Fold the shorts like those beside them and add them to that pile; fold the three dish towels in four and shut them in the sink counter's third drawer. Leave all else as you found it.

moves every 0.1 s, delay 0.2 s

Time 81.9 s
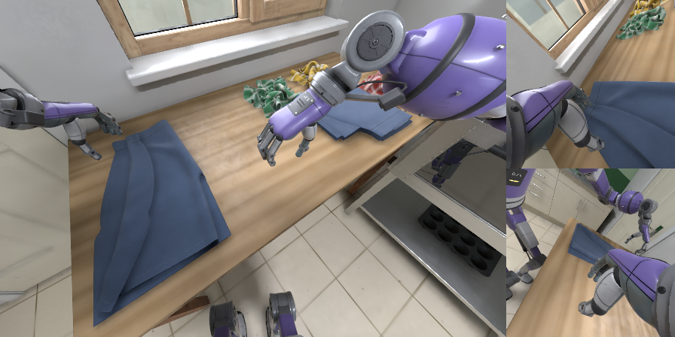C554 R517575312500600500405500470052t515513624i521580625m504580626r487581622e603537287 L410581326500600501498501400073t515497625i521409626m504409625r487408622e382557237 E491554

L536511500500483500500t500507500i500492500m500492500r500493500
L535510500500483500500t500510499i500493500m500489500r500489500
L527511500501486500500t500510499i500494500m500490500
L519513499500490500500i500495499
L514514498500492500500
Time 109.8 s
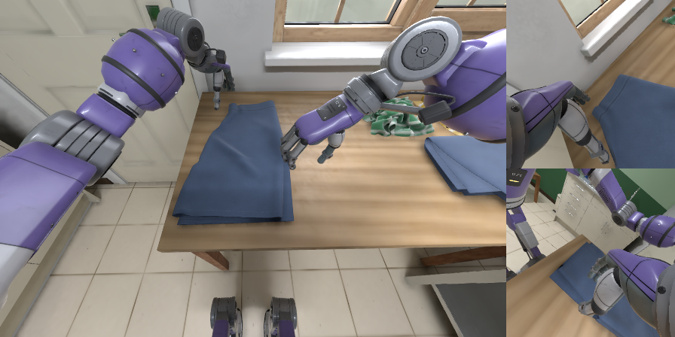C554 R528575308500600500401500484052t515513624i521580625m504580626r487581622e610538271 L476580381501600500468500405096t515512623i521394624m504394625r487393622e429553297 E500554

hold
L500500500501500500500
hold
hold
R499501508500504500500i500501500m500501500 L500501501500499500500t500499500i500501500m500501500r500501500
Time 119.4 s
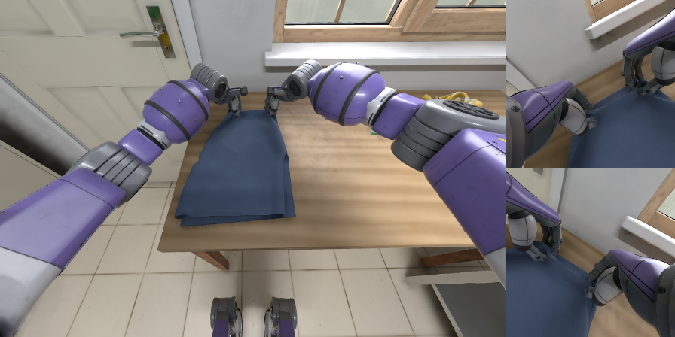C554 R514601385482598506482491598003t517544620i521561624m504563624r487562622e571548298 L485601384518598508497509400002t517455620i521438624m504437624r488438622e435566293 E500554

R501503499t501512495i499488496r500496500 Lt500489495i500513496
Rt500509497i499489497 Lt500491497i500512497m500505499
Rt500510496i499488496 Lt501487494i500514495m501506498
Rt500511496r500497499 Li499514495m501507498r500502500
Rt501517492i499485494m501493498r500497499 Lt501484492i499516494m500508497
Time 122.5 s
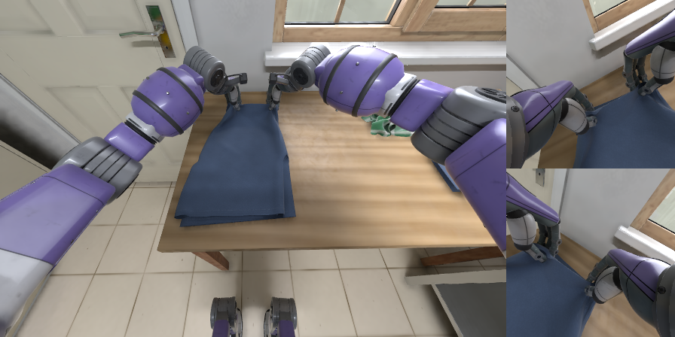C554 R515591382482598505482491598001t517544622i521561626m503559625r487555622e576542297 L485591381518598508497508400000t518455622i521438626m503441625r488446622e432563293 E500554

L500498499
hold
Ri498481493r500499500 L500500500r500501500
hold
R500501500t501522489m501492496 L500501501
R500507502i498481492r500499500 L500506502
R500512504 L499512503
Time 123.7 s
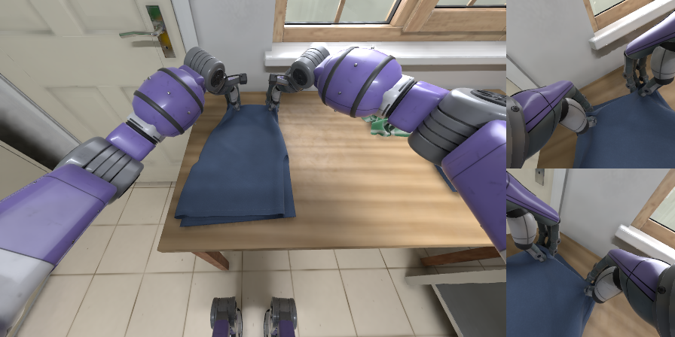C554 R514594383482598505482492598001t518544622i522560626m504559625r487554622e574545297 L485594382518598507497508400000t517455622i520438626m504442625r488447622e433564293 E500554

R500510502 L500510502
R500508501 L500508501i500521492
R500507501 L500508501i500520492
R500505503t500515493i498485494m500494497r500501499 L500506502t500486493i500517494m501506497r500499500
R500502504t498501499i499494497m500499499r500505500 L500503503t499500500i501508498m500502499r500495500
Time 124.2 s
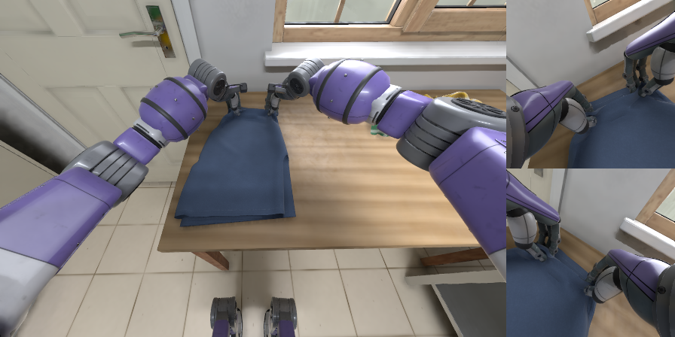C554 R514600384482598505482492598001t517544622i522560626m504558625r487554622e572547297 L485600383518598508497508400000t517455622i520438626m504441625r488447622e435566293 E500554

R499501503t498490502i499501499m500503500r500508500 L499501504t498512502i501501499m500497500r500492500
R499501504t498490502m500503501 L499501504t497511502i500501499m500498500r500494500
R499501504t498485502i499506500m500507501r500510500 L500501504t497516502i500495499m500493500r500492500
R500501504i500504500m500505501r500507500 L501500504t498510501i500497500m500498500r500497500
R500501504t499486501i500507501m500510501r501512500 L501500504t498514500i500493500m500494500r500493500
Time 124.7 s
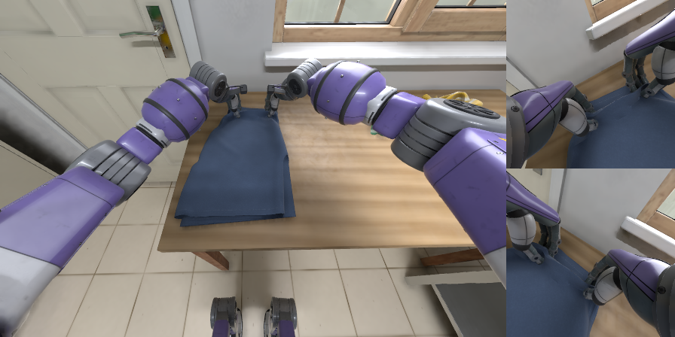C554 R514601386482598505482492598011t516535624i521561625m504560625r487560621e569548298 L484601385517598507497508400010t516465624i521440625m504439625r488439622e436565293 E500554

R499500503t499491500i500502500m500506500r500505500 L500500503t499509500i500498500m500498500r500497500
R499500503t499488499i500507500m500511500r500506500 L500500503t499513500i500493500m500493500r500493500
R499501504t499493500i500502500m500505500r500499500 L500500504t500508500i500497500m500496500r500497500
R499501504t500490499i500507500m500505500r500504500 L500500504t500511500i500492500m500492500r500492500
R500500504t500492500i500505500r500504500 L500500503t500506500i500496500m500496500r500496500
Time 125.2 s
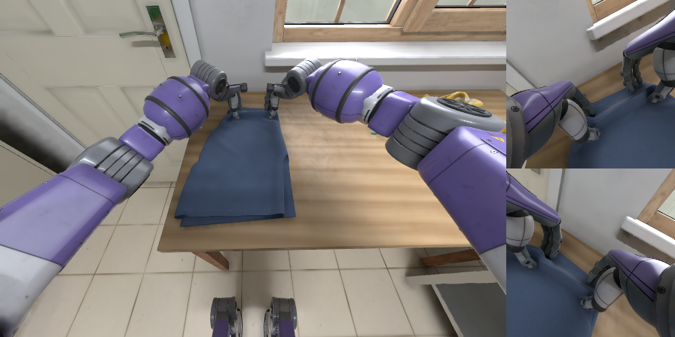C554 R514601388482598505482492598039t514518624i521570625m504574625r488572621e567548299 L485600387518598507497508400036t514482624i521431625m504431625r488430622e438564294 E500554

R499500504t500489499i500509500m500505500r500508500 L500501503t500510499i500491500m500492500r500492500
R499501504t500493500i500505500m500503500r500505500 L500501504t500506500i500496500m500496500r500496500
R499501503t500490500i500508500m500507500r500507500 L500500504t500510499i500492500m500491500r500492500
R500501503r500506500 L501500503t500507500m500494500
R499500504t500491500i500507500m500507500r500507500 L501500503t500509499i500492500m500492500r500492500
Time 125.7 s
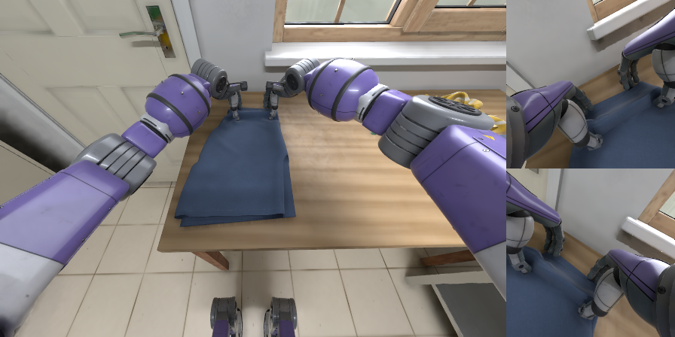C554 R513601390482598505482492598057t515508624i521579625m504579625r488580622e565547299 L484600389518598507497508400055t515492624i521422625m504422625r488421622e439563295 E500554

R499500503 L500500503
R500495500t500494499i500505500m500505500r500504500e502494501 L500494501t501506500i500495500m500495500r500495500
R501488498t500495500i500504500m500505500r500504500 L502488498t501505500i500496500m500495500r500496500
R500484496t500498500 L503484496t500500501
R499486496t500504501m500502500r500502500 L502486496t500495501i500498500
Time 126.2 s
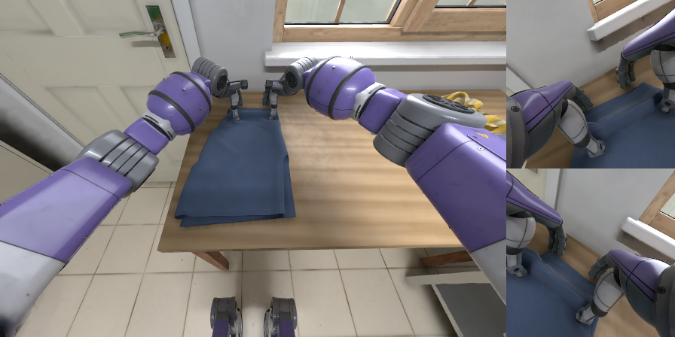C554 R513599391482598505482492598073t515499623i521587625m504587625r488587622e565545300 L485599390518598507497508400073t515501623i521413625m504413625r487412622e440561296 E500554

R500491498t500506501 L501491498
hold
Lt500498500
R500500500
R500500499t500502500m500499500 Lt500498500i500501500
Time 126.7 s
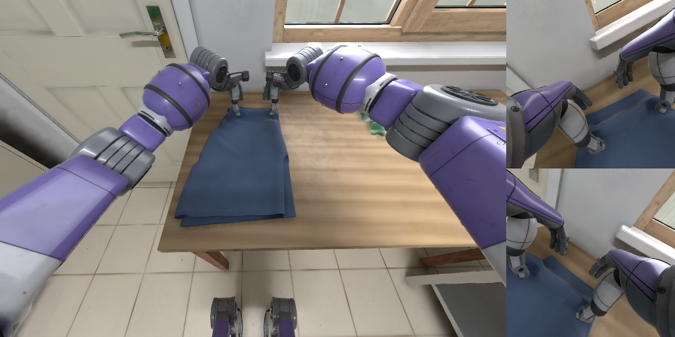C554 R513594390482598505482492598072t515503625i521589625m504590625r487590622e566544300 L486594388517598508497508400072t515497624i521410625m504410625r487410622e439561296 E500554

R500502497500501500500t500504500i500497500 L501502499499500501500m500501500
R500505494500502499500t500501500i500499500r500499500 L503505498498500501500m501500500r500501500
R501507493499502498500t500502500i500498500m500498500 L504506497498500501500m500501500
R501506492t500499500m500499500r500498500 L503506497498500502500t500499500
R500506492499501499500t500504500i500497500m500499500r500499500 L503506498498500502500i500501500m500502500r500501500
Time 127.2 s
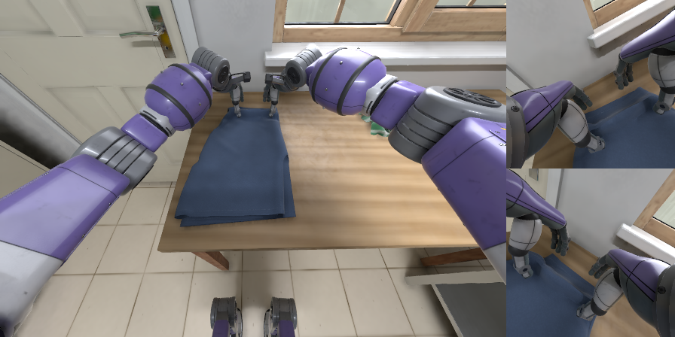C554 R513596388483598505484492598068t515506625i521587625m504589625r488589622e568544299 L487596388516598505497506400069t515495624i521411625m504410625r487411622e440561296 E500554

R500506493500502498500t500501500i500501500 L503506498498500502500
R500507496i500501500 L502507499
R500507499t500499500 L501507499
R500505500t500499500 L500505500
L500502500
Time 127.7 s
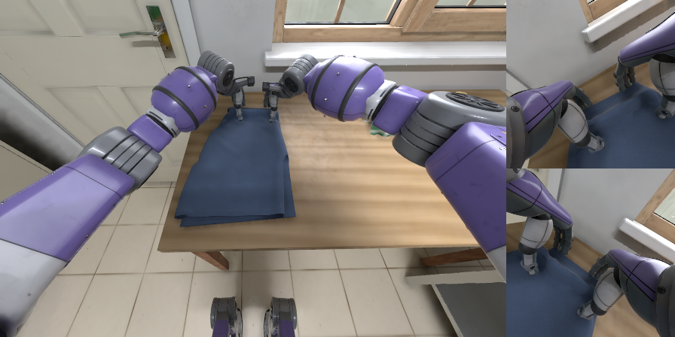C554 R514600385486599505486493599066t515507625i521587625m504588625r488588622e570546298 L488599387514599503497504400067t516495624i521412625m504412625r488412622e442561296 E500554

hold
hold
R500501500 L500502500e497498501
R500503500 L500503500
R500504500 L499503500
R500504500t500499500 L500503500
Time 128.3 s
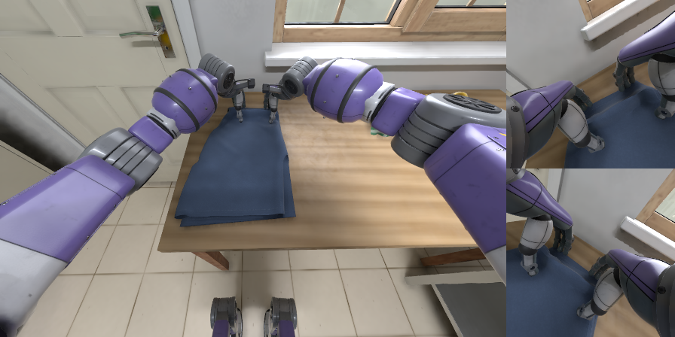C554 R514600385486599505486493599066t515507625i521587625m504588625r488588622e569546298 L488600387514599503497504400067t516495624i521412625m504412625r488412622e441561296 E500554

R500504500 L500504500
R500505500 L500504500
Lt499499500
hold
L500503501
